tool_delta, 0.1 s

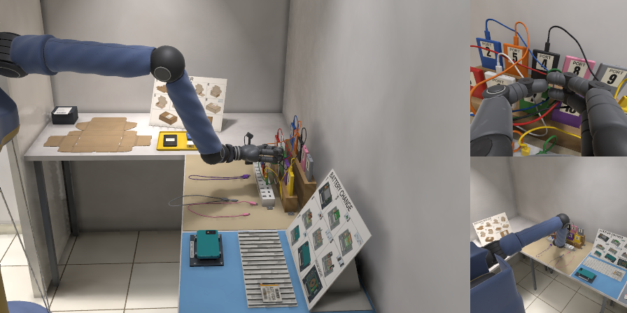R 213 833 1881, 96 6 27, 27 -10 -96, 0, tips 0 -12 159, 15 6 159, -15 10 161. Base. Camera 1012, 1 42 91, 100 -3 0

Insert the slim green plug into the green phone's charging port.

R518497502500500500500t500504497i500500499m500495498 B500500500
